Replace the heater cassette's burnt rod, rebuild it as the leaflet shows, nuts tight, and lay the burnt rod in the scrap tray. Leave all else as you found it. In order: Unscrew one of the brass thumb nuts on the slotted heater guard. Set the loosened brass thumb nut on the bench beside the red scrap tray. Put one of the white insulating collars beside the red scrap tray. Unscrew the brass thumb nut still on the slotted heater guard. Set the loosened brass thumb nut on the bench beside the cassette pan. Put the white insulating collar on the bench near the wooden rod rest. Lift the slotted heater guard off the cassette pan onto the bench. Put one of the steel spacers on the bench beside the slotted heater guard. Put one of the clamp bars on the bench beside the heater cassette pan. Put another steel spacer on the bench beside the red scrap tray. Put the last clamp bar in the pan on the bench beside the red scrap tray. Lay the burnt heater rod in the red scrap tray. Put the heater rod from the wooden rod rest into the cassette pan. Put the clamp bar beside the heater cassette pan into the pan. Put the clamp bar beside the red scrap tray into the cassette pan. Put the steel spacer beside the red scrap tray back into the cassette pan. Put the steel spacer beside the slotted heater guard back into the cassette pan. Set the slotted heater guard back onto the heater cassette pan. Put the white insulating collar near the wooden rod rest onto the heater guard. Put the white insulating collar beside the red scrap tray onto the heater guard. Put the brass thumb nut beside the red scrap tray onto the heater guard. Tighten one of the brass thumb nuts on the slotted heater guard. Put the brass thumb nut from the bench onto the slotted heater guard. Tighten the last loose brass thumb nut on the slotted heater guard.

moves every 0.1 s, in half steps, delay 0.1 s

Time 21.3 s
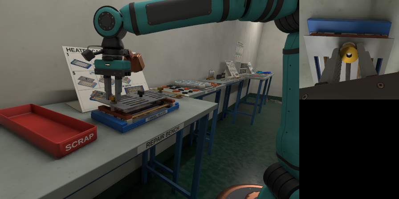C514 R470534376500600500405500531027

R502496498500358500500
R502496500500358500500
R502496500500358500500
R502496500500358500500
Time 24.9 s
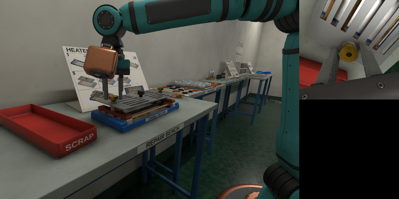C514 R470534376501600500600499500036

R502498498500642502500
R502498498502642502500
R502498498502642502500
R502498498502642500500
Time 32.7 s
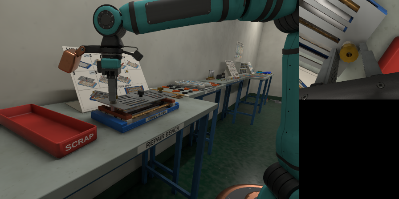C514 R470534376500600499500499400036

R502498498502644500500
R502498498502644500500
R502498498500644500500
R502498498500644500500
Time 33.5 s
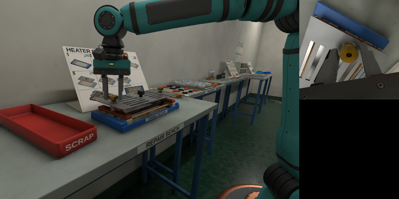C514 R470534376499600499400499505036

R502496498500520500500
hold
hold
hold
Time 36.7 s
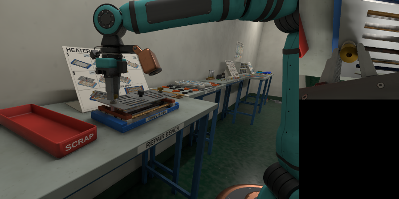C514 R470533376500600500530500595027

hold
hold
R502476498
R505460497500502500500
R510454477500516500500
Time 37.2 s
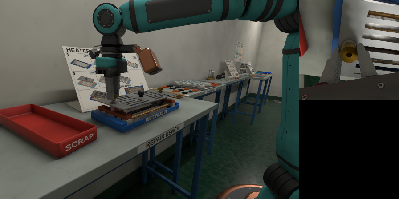C514 R470532376500600500530500596027

R517466458502536500500
R523480439502564500500
R527490430500586500500
R527496426500600502500
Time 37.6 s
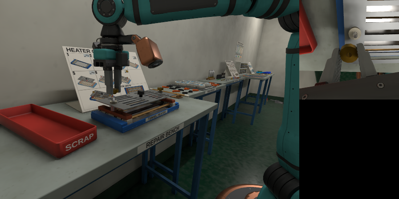C514 R472527369500600501550499586027

R527500426500606502500
R525504425500608502500
R525508425498610502500
R525518429498610502500
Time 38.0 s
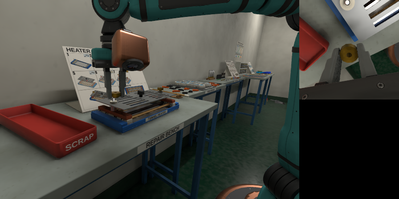C514 R476528357500600501590499543027

R523530437498610502500
R519546449500608500500
R515560460500606500500
R511568471500600500500
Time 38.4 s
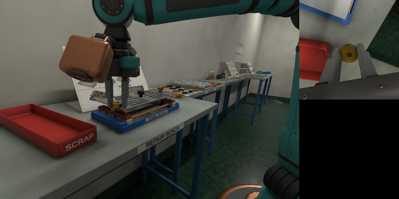C514 R479533348501600500599499483027

R509572481500588502500
R508576487500562502500
R505576493500536502500
R505570497500516502500
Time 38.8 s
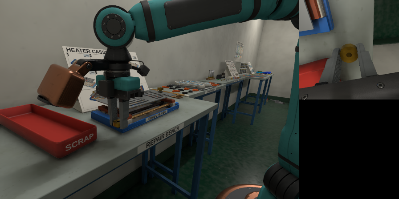C514 R480545344501600500581499441027

R502556498
R502534498
hold
hold
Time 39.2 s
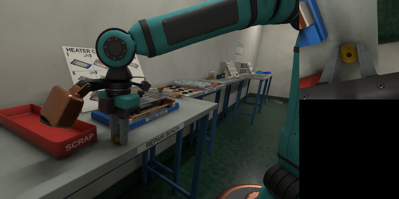C514 R481555344500600500578500437027

hold
R502492500500500500517
R502482500
R502454500
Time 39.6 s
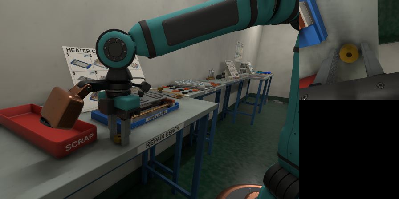C514 R481555344500600500578500437044

R502428498500504500500
R502408502500520500500
R499402506500540500500
R497406520500568500500
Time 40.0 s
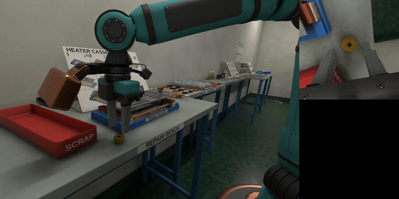C514 R480544345500600500574500433044

R492412531500590500500
R485428550500604500500
R480446566502610500500
R476466581502610500500
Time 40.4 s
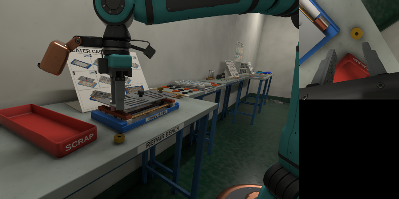C514 R479530350500600499534499406044

R473480587502610500500
R472490590500610500500
R472494590502608500500
R475496583502592500500
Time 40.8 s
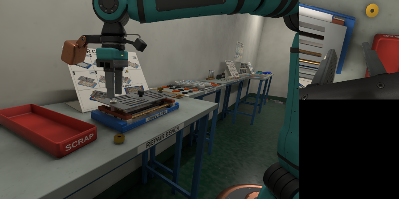C514 R474527364500600499473499404044

R479496571502570500500
R487496549502542500500
hold
hold
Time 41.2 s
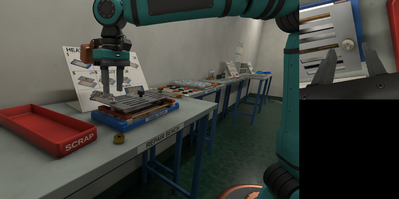C514 R470527375500600499438499421044

hold
hold
R502522498500500500500
R502544500
R502556500
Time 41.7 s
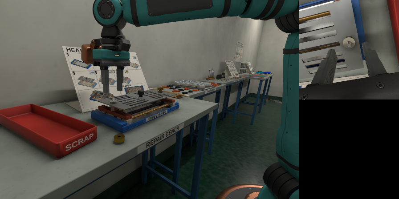C514 R470528376500600500437500422044

R502550500
R502532498
hold
hold
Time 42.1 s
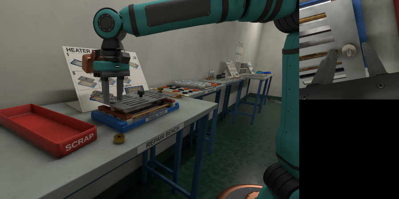C514 R470536376500600500437500422044

hold
hold
R502496498500500500460
R502496498500500500460
R502496498500500500460
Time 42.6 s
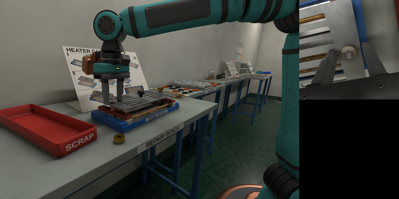C514 R470537376500600500437500422043

R504498499500500500477
hold
hold
R502484500
R502462500
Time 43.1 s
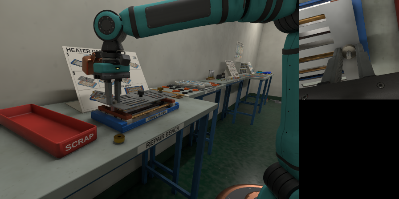C514 R470537376500600500437500422023

R502442498
R503430494
R501438472
R497456438
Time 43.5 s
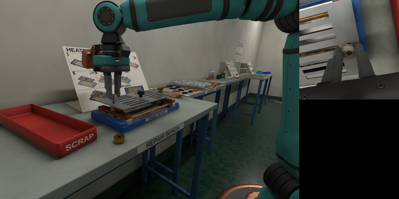C514 R470530375500600499437500422023

R496480398
R493498365
R493510342
R493518334
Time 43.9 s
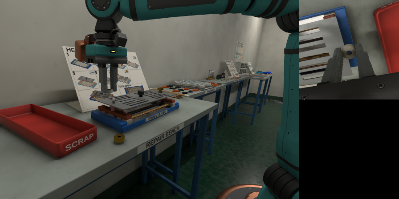C514 R469525362500600500437500422023

R492542348
R494576373
R498610410
R499630447
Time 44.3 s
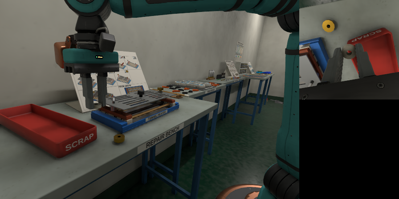C514 R468531338500600500437501422023

R502622476
R504594490
R505558497
R504528499
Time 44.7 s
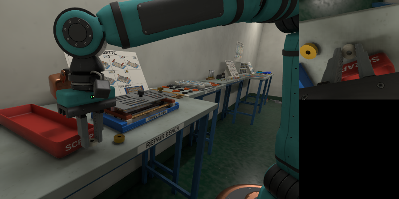C514 R467551331501600500437500422023

hold
R502502500
hold
hold
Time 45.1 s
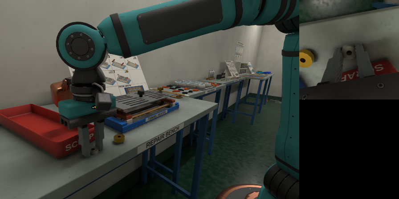C514 R468555331500600499437500422023

R502490498500500500521
R502476498
R502442500
R504406503500506500500
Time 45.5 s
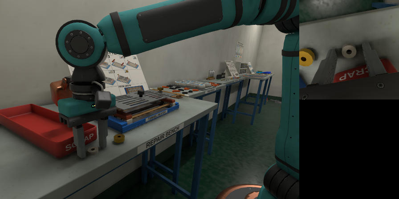C514 R468553331501600499437500422044

R511374518500520502500
R522362538500536500500
R540386574500556500500
R552422607502572500500
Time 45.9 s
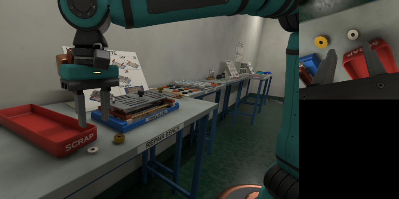C514 R469534335500600499428499430044

R566456633502584500500
R574476647502588500500
R577486652500590500500
R578490654500590498500
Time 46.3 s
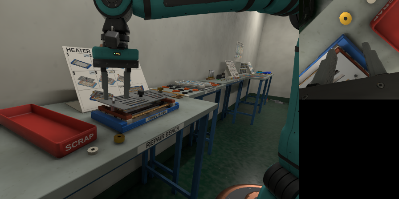C514 R479527356499600499405499469044

R578492656502590498500
R578494656502590498500
R578492658502590498500
R580494658502590498500
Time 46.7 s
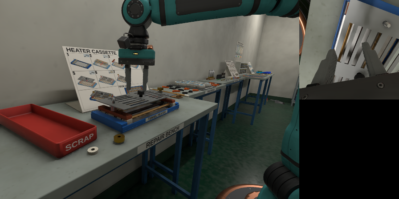C514 R490526381499600499402500519044

R580492658502588498500
R580492656502588498500
R578492654502586498500
R575492649502580498500
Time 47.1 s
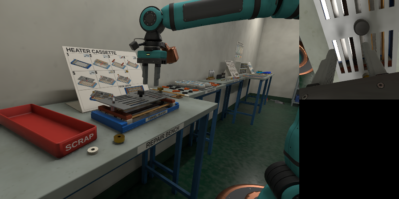C514 R502525407499600499423500564044

R565494629502562498500
R551496600502544498500
R532496562502524498500
hold
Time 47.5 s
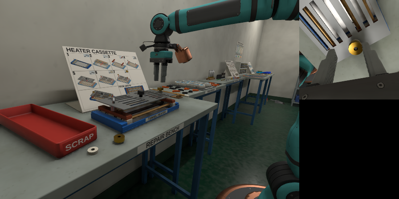C514 R512524427500600499449500586044

R506498509502504500500
hold
hold
hold
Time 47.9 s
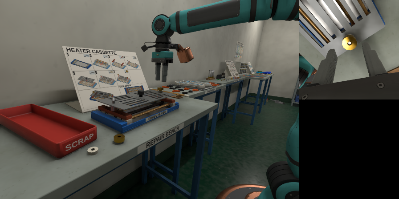C514 R513524429500600500452500588044

R504526501
R504552501
R504564501
R502558500
